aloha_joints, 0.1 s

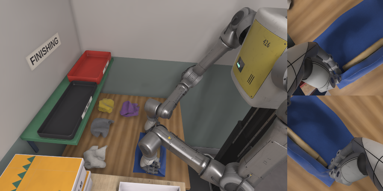R joints 22 12 -57 88 28 -92 55, 414 -22 49, -66 -7 -75, 74 8 -66, 0, tips 18 49 133, 25 61 136, 6 58 135, -11 54 132. L joints 9 15 -32 94 19 -98 31, 418 177 50, -67 5 -74, -74 5 67, 0, tips 18 -47 132, 24 -61 135, 6 -59 134, -11 -58 131. Torso joints 937. Base. Camera 495 572 885, 3 -75 -66, -100 -8 4
[0.152, 0.254, -0.561, 1.643, 0.338, -1.702, 0.541, 0.00, 0.018, -0.047, 0.132, 0.024, -0.061, 0.135, 0.006, -0.059, 0.134, -0.011, -0.058, 0.131, 0.388, 0.208, -0.990, 1.541, 0.496, -1.610, 0.957, 0.00, 0.018, 0.049, 0.133, 0.025, 0.061, 0.136, 0.006, 0.058, 0.135, -0.011, 0.054, 0.132, 0.937, 0.000, 0.000, 0.000]

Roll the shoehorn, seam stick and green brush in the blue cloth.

[0.162, 0.252, -0.558, 1.628, 0.346, -1.703, 0.538, 0.00, 0.019, -0.059, 0.127, 0.023, -0.052, 0.132, 0.006, -0.058, 0.133, -0.011, -0.058, 0.131, 0.397, 0.203, -0.987, 1.523, 0.507, -1.612, 0.950, 0.00, 0.019, 0.062, 0.127, 0.023, 0.048, 0.131, 0.006, 0.053, 0.132, -0.011, 0.054, 0.132, 0.937, 0.000, 0.000, 0.000]
